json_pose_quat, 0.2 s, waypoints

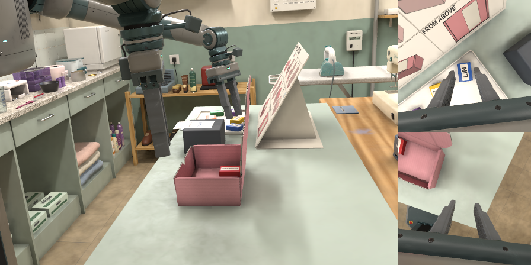R 497 -322 184, 7 0 -100, 8 -100 0, 45. L 658 344 60, 19 -14 -97, -60 -80 0, 46. Base. Camera 590 -998 406, -4 96 -29, 100 2 -7
{"right": {"position": [0.497, -0.322, 0.184], "rotation": [0.000, -0.998, -0.042, -0.036], "gripper": 0.045}, "left": {"position": [0.658, 0.344, 0.060], "rotation": [0.039, 0.942, -0.313, 0.114], "gripper": 0.046}, "base": [0.000, 0.000, 0.000]}

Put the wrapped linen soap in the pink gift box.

{"right": {"position": [0.498, -0.322, 0.184]}, "left": {"position": [0.659, 0.342, 0.029], "rotation": [0.038, 0.944, -0.308, 0.116]}, "base": [0.000, -0.001, 0.000]}
